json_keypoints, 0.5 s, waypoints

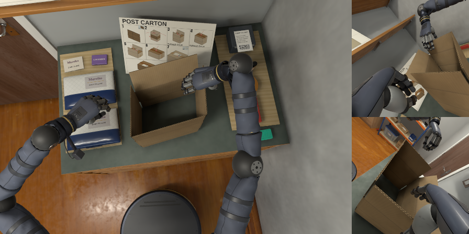R 669 -216 1120, 9 0 -100, -8 100 0, 96, tips 15 -12 123, 21 106 124, 4 106 125, -13 106 121, -27 101 104. L 588 134 1158, 27 -27 -93, -66 65 -38, 5, tips 15 -38 124, 21 -58 125, 4 -57 125, -12 -57 122, -28 -60 109. Base. Camera 352 -105 2034, 23 -1 -97, -4 -100 0
{"right": {"points": [657.7, -216.6, 1239.2, 673.6, -274.1, 1119.9, 664.1, -158.4, 1119.4], "thumb": [15.4, -11.8, 122.9], "index": [21.0, 105.8, 124.1], "middle": [4.2, 106.1, 125.0], "ring": [-13.0, 106.3, 121.4], "little": [-27.1, 101.0, 104.0]}, "left": {"points": [555.6, 166.1, 1268.7, 579.4, 142.5, 1152.8, 595.8, 126.1, 1162.2], "thumb": [15.1, -37.6, 123.5], "index": [20.9, -57.7, 124.5], "middle": [3.9, -57.5, 124.9], "ring": [-12.3, -57.5, 122.0], "little": [-27.9, -59.9, 109.2]}, "base": [0.0, 0.0, 0.000]}

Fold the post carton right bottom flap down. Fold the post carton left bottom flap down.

{"right": {"points": [658.5, -209.9, 1239.6, 673.2, -266.7, 1119.9, 663.3, -151.1, 1120.1], "thumb": [15.5, -11.4, 123.2], "index": [20.9, 106.0, 123.9], "middle": [3.7, 105.8, 124.9], "ring": [-12.9, 106.4, 121.3], "little": [-27.8, 104.1, 101.7]}, "left": {"points": [524.6, 177.7, 1256.0, 546.6, 146.2, 1141.6, 559.8, 127.5, 1152.1], "thumb": [15.2, -36.0, 124.3], "index": [20.9, -57.4, 125.3], "middle": [4.4, -57.2, 125.6], "ring": [-12.2, -57.7, 121.8], "little": [-27.9, -59.8, 109.2]}}
